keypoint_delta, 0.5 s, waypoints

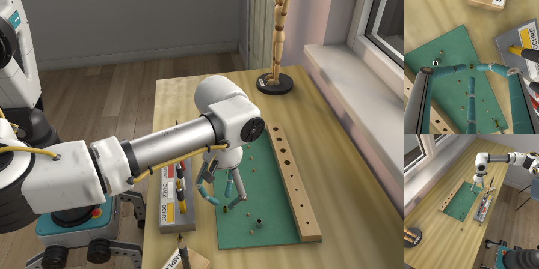R 7 616 470, 0 100 0, -61 0 79, 26, tips 0 -20 199, 17 10 200, -17 10 200. Base. Camera 1411, -5 65 76, 100 8 0

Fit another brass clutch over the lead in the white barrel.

R500513499497499506503499498t500502500i498499500m503499500 B499499500
